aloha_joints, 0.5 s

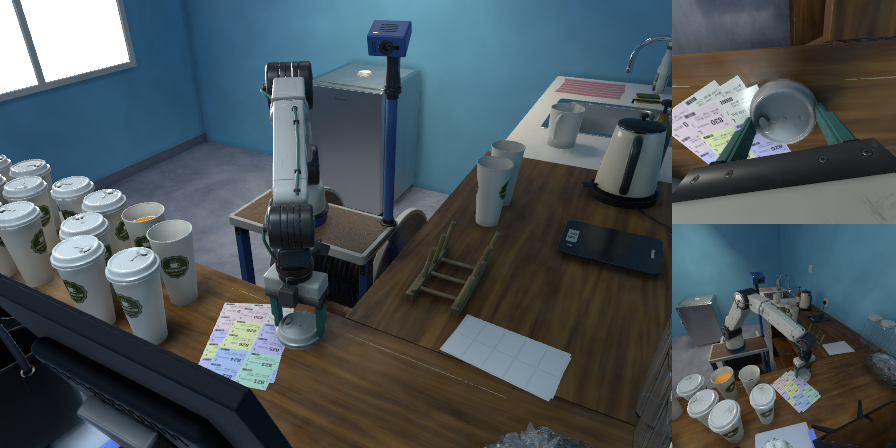R joints -34 36 78 0 66 25, 811 364 22, 0 0 -100, -17 99 0, 80. Camera 1416 825 689, -74 -45 -50, -51 86 -2
[-0.599, 0.633, 1.357, 0.000, 1.151, 0.432, 0.73]

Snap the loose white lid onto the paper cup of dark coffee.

[-0.599, 0.621, 1.341, 0.000, 1.178, 0.431, 0.69]
